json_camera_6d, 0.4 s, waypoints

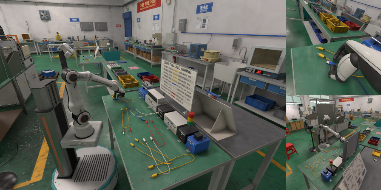R -300 41 1630, -23 79 57, 44 -44 78, 9, tips 24 44 154, 25 89 157, 9 61 105, -14 57 94, -30 56 85. Base. Camera 1554, 0 -91 -42
{"arm": {"position": [-0.300, 0.041, 1.630], "rotation": [-0.867, -0.434, 0.247, 0.441, -0.435, 0.785], "gripper": 0.009, "thumb": [0.024, 0.044, 0.154], "index": [0.025, 0.089, 0.157], "middle": [0.009, 0.061, 0.105], "ring": [-0.014, 0.057, 0.094], "little": [-0.030, 0.056, 0.085]}, "base": [0.000, 0.000, 0.000]}

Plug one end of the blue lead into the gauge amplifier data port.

{"arm": {"position": [-0.300, 0.051, 1.635], "rotation": [-0.865, -0.439, 0.241, 0.441, -0.439, 0.783], "gripper": 0.009, "thumb": [0.024, 0.044, 0.155], "index": [0.024, 0.089, 0.157], "middle": [0.008, 0.062, 0.105], "ring": [-0.014, 0.057, 0.094], "little": [-0.030, 0.056, 0.084]}, "base": [0.000, 0.000, 0.000]}
